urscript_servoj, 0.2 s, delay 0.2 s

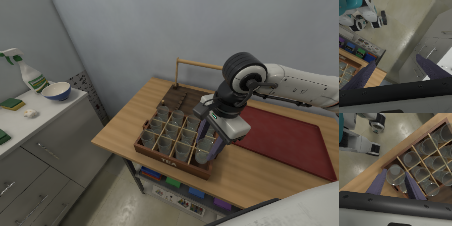R joints 72 59 -65 134 -89 98 -22, 324 -199 137, -1 10 -100, 100 10 0, 54. L joints -5 124 28 114 -51 92 -144, 337 330 322, 0 0 -100, 0 100 0, 128. Torso joints 371. Base. Head -17 46. Camera 147 -24 522, 67 -21 -72, -30 -96 0
servoj([1.2481, 1.0259, -1.1397, 2.3329, -1.5497, 1.7050, -0.3907]) # right
rq_move(147) # right
servoj([-0.0926, 2.1698, 0.4833, 1.9982, -0.8814, 1.6097, -2.5199]) # left
rq_move(0) # left
set_torso([0.371])
set_base([0.000, 0.000, 0.0000])
set_head([-0.2997, 0.7981])

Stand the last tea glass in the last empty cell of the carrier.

servoj([1.1299, 1.0384, -1.2136, 2.3296, -1.7122, 1.6103, -0.4235]) # right
rq_move(157) # right
set_base([0.000, 0.000, -0.0003])
set_head([-0.2974, 0.7979])
